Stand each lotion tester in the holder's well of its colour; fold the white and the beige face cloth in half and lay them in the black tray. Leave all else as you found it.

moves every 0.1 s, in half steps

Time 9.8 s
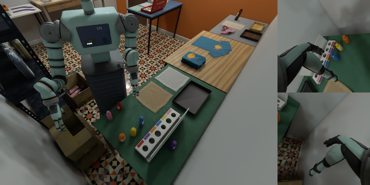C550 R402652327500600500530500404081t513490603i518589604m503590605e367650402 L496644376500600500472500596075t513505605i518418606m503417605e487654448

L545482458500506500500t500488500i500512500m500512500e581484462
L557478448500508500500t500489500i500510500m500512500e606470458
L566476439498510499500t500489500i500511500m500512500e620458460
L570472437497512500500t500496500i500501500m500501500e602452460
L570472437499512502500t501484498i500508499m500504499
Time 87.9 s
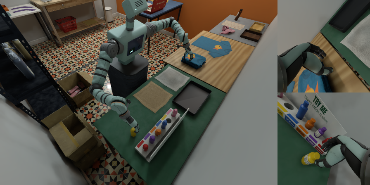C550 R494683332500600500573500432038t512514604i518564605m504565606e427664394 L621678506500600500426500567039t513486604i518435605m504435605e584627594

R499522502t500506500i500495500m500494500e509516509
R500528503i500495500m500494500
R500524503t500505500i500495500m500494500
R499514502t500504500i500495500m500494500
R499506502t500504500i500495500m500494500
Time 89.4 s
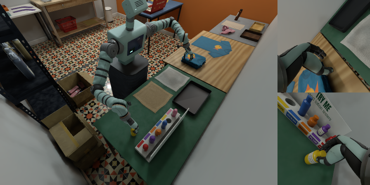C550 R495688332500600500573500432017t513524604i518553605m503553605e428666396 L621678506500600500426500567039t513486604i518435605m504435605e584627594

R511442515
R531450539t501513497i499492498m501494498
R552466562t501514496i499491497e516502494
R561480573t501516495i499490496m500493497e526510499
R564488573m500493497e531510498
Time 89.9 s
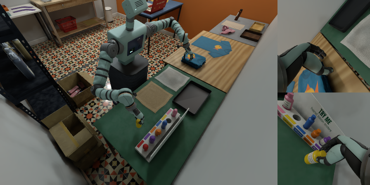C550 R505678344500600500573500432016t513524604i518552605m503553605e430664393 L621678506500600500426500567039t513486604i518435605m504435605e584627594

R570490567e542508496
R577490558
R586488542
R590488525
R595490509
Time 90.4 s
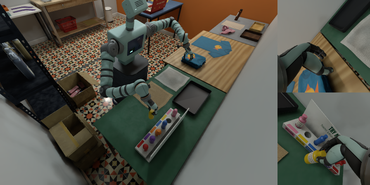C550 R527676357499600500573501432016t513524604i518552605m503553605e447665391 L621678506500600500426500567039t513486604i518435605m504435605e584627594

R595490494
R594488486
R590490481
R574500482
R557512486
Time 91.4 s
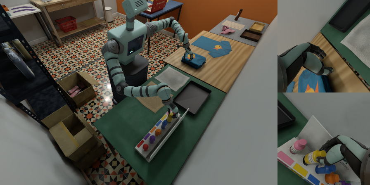C550 R557679353500600500573501432016t513523604i518552605m503553605e474658392 L621678506500600500426500567039t513486604i518435605m504435605e584626594

R497496500
hold
hold
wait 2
R496496499
hold
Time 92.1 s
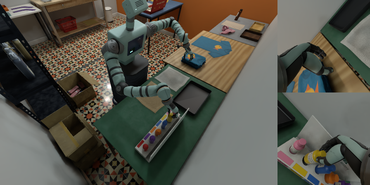C550 R557678353500600500573500432017t513523604i518552605m504553605e474658392 L621678506500600500426500567039t513486604i518435605m504435605e584626594

hold
hold
R497500500499500502500
R498504503497500505500
R499506504494500505500
R499506504494500505500
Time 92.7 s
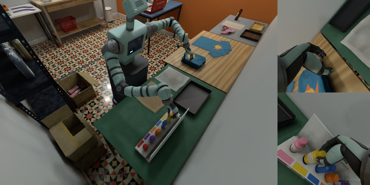C550 R557680353497600497573500432017t513523604i518552605m504553605e474659392 L621678506500600500426500567039t513486604i518435605m504435605e584626594

R498506503
R497508500t500513496m500493497
R496508499t500514496i499493498
R497506500t501516495i499492497m500492496
R497506500
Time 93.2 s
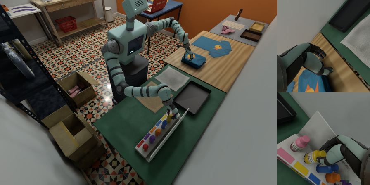C550 R557683353496600496573500432016t513524604i518552605m503553605e474660393 L621678506500600500426500567039t513486604i518435605m504435605e584626594

R497508500
R497508500
R497506500
R497506500
R497506500
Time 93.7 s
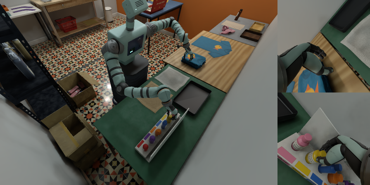C550 R557686353496600496573500432016t513524604i518552605m503553605e474661394 L621678506500600500426500567039t513486604i518435605m504435605e584626594

R497506500
R497506500
R497506500
R497506500
hold
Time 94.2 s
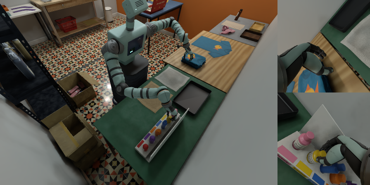C550 R557688353496600496573500432016t513524604i518552605m503553605e473662394 L621678506500600500426500567039t513486604i518435605m504435605e584626594

hold
Rt500513496i499493498m500493497 L492502494500502500500
R497496500t500506499i500497499m500497499 L485508487500504500500
R497486500t500499500i500501500m500501500 L473518476500508500500
R497472500t500499500 L462528463500512500500
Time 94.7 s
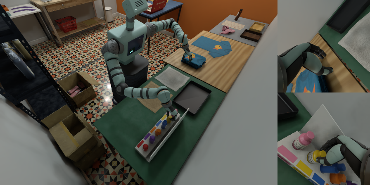C550 R557688353496600496573500432017t513523604i518553605m503553605e473661394 L619680504500600500427500569039t513486604i518435605m504435605e585630592

R499448502t500499500i500502500m500502500 L453538452500518500500
R498430506t500501500i500499500m501500500 L447544447500522500500
R502434536500498500500t500499500i500502500m500502500 L450542449498520499500
R505450568503496500500t500493500i500508500m500509500 L457534457498514499500
R508480589503496500500t500491500i500511500m500511500 L469522471500510500500
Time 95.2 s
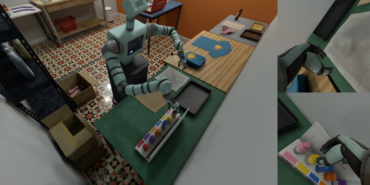C550 R558673361496600496574500433024t513520605i518557605m503557605e476659393 L606692490500600500440500580039t513486604i518435605m504435605e588647583

R511508599501496498500 L482512484
R511522604501496498500 L490502493
R511524604503496500500i500502500
R510524603503496500500
R510524603503496500500
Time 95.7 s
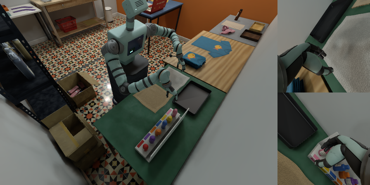C550 R561678389498600497577500436040t513513605i518565605m503566605e478668401 L603694487500600501442500582039t513486604i518435605m504435605e588650581

R510524603503494500500
R509522600503494500500
R509524600503496500500 L497498500
R510522603501496498500
R510522603501496498500e520520544
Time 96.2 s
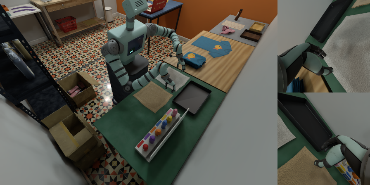C550 R564686417498600498579500439040t513513605i518565605m503566605e483677414 L603694488500600501442500582039t513486604i518435605m504435605e588650581

R511522601504496498500e521502522
R509522600504496498500e525484503
R509522597501496498500e532474496
R509520587501496498500e536472498
R506518573e532482511
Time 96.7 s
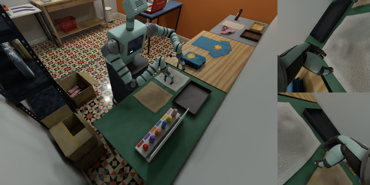C550 R568692444500600499581499442040t513513605i518565605m503566605e491674418 L603694488500600500442500582039t513486604i518435605m504435605e588650581

R502510553503498500500e522496518
R499504532e511502515
R500500514
hold
hold
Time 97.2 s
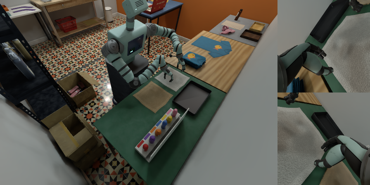C550 R569694453500600500582500443040t513513605i518565605m503566605e494674421 L603694488500600500442500582039t513486604i518435605m504435605e588650581

hold
hold
R497504500 L497504500
R496514499 L497514500
R496528499500498500500 L496528502
R496538499 L496538502
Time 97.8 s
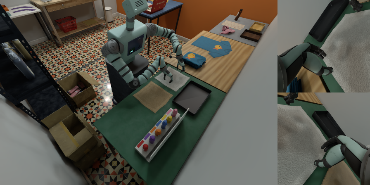C550 R568697452500600500582500443040t513513605i518565605m503566605e493674420 L603697488500600500442500582039t513486604i518435605m504435605e587653581

R496536499 L497536500
R497528500 L497528500
R497520500 L497518500
R498512499 L497512500
hold
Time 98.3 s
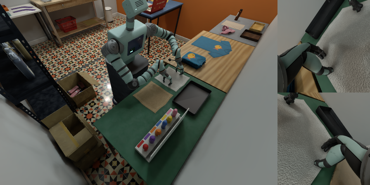C550 R568706453500600500582500443040t513513605i518566605m503566605e491676420 L603706488500600500442500582039t513487604i518435605m504435605e584657581

R497504500 L497504500500498500500
Lt500501500
Rt500503500i500497500m500497500 Lt500497500i500502500m500502500
Rt500505500i500495500m500495500 Lt500495500i500505500m500505500
hold
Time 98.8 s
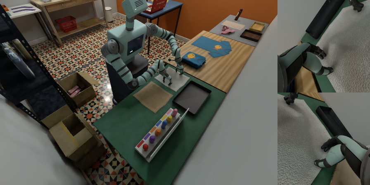C550 R568706453500600500582500443039t513513605i518564605m503565605e491675420 L603706488501600500442500581038t512486605i518436605m503435605e584658581

Rm500495500
Rt500501500i500496500m500499500 Lt500495500i500504500m500499500
Ri500496500 Li500504500
Ri500495500 Lt500495500i500504500
Ri500495500 Lt500494500i500505500
Ri500494500
Rt500501500i500496500 Lt500498500i500506500
Rt501511498i500492498m500496499 L497504500t501492499i500505499m500502500
Rt502522495i499485495m500493498 Lt502481495i499512497m500505499
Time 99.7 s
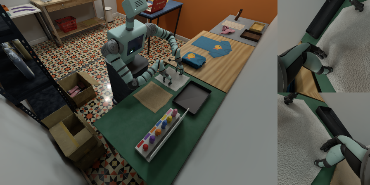C550 R568706453500600500582500443033t513515604i518558605m503564605e491675420 L603706488500600500442500581034t512484605i518440606m503435605e584658581

Rt503529492i499480494m500490498 Lt503471491i499518494m500509498
Rt502525492m500491498 Lt503473491i499517495m500510498
R497500498i500491497m500491499 L496500502i500511496m500509498
R496490499t501513496i500490497m500491499 L495490504i500510497m500508499
R494478501t501514495e507492497 L496478502t501488495i500511496
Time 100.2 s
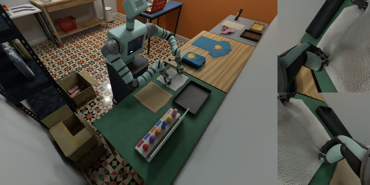C550 R568705452500600500582500443004t514533601i518547603m503553603e491676420 L603705488500600500442500581003t514464600i518451603m503446603e584657581

R496462502t501515494i499488496m500494499 L497462500t501487495i499513496m500505500
R498452499t501516493i499486495m500494499 L497452500
R498458499t501517493i499485494 L497458500t501486494i499515495m500504499
R497470500t501518492i498484493m501494498 L498468499t502485493i500516494m500505499
R497484500t501519492 L498482499t502484493
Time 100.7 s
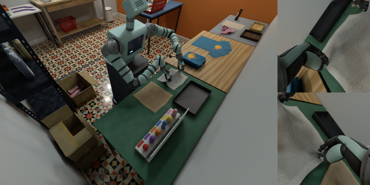C550 R568696452500600500582500443002t516532602i522545604m503550604e493674420 L603696488500600500442500581001t513464601i516451604m503449603e587652581

R497492500t500520491i495486494m501494498 Lt502483492i500516493
Ri494486494m500494498 L497496500i500517493m501505498
Ri495485493m500493497 Lt502482492
Rt500522490i494485493
Rm500493497 Lm500505498
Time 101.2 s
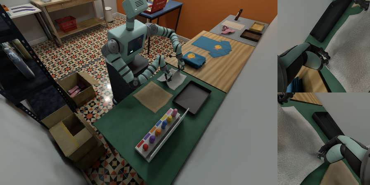C550 R568695453500600500582500443002t513532603i518545605m504548604e493674421 L603695488500600500442500581000t514461601i525455604m504451603e587651581

Ri498483492 Lt502483492i492513495m500505499
hold
Ri498482492 Lt503483491i494515493
Lt505482491i498517492m500506498
Rt503523490m500493498
hold
Rt503524489i499482491m500493497 Li498518492
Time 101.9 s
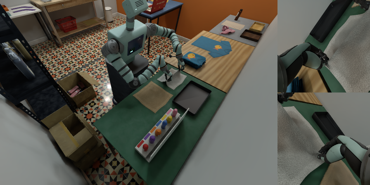C550 R568695453500600500582500443002t513532604i517545605m503548604e493674421 L603695488500600500442500581000t510461602i518454605m502451604e587651581

R498490496i499481491m501492497 L500488497
R501478491 L503476492t505481490m501507497
R506456485497500498500t503524489e518468478 L508456486498500499500i499518491
R512434477495500497500t503525488i499480491e530440458 L512436477495500497500
R515420469495500497500e531428453 L517420470496500495500
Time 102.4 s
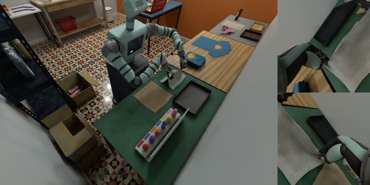C550 R571685448502600498582497444001t513531604i517544606m504546605e497667416 L606685484501600498442502581000t510461602i518454605m502452604e591648578

R516414464496500495500e526436467 L519412467496500495500
R524416453496500495500 L524416456495500494500
R532428442493500495500m500493496 L531428443495500494500
R540452428491500491500e503472482 L540450428491500491500
R546476415490500490500 L546474415488500489500
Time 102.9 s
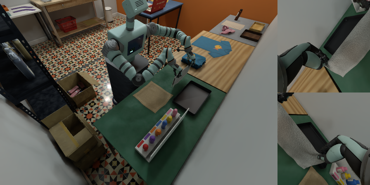C550 R581667433508599492582489444001t512531604i517544606m504546604e501654409 L615667468508599492442511581000t510461602i518454605m502452604e598643564

R549490407487500488500t503526488 L550488410488500486500
R552496407484498484500 L551496408486500485500
R549498407484498481500 L550498410483498483500
R549500407484498481500 L550498410481498482500
R549500407483498483500 L550500410484500481500
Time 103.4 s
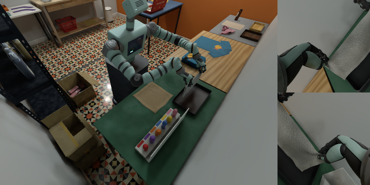C550 R596666407521595479580471447001t512531604i517544606m504546604e499648403 L631666442521596479444529578000t510461602i518454605m502452604e599650543

R550500406483498483500i499480490e504474491 L550500410484500481500
R551500408484498484500e511472498 L550500410484498484500
R549500407486500485500e520474507 L550502410486498485500
R543508420488500489500 L543510423488500486500
R533520437491498491500 L533520440493500490500
